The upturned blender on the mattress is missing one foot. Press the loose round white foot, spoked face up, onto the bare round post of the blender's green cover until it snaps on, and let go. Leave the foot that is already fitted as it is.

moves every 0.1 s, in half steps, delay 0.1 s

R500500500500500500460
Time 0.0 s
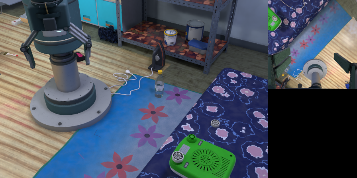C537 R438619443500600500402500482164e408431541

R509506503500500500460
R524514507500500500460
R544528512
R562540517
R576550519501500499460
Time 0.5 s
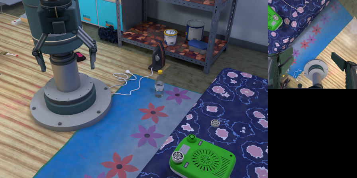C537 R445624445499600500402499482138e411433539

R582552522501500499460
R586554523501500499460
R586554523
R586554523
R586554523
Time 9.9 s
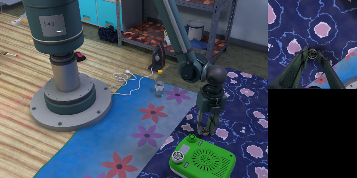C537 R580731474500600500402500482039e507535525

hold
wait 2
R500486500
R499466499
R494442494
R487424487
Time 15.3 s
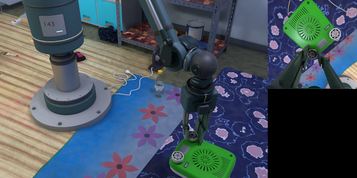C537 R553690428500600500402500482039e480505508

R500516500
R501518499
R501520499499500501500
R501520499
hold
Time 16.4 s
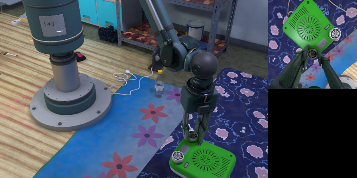C537 R553690429500600500402500482039e480506508

hold
hold
R500498500500500500529
hold
hold
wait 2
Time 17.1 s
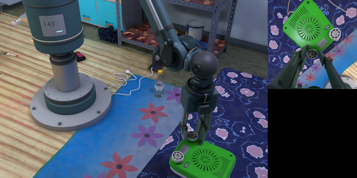C537 R553690428500600500402500482063e480505508

R500500500
R500492500
R500476500
R500454500
R500430500
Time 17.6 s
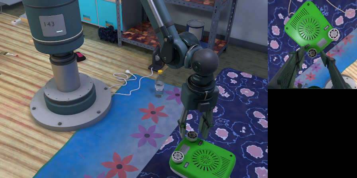C537 R553686428500600500402500482068e480503509

R500414500
R500412500
R501426499
R500450500
R500474500
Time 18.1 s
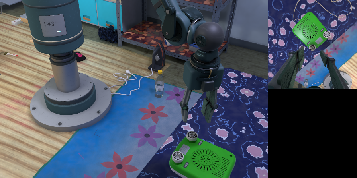C537 R553664428500600500402500482068e475488514

R500490500
hold
hold
hold
hold
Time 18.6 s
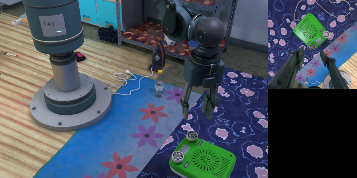C537 R553662428500600500402500482068e474486515

hold
hold
hold
hold
hold
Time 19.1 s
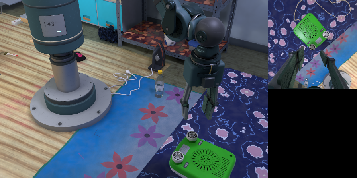C537 R553662428500600500402500482068e474486515

done
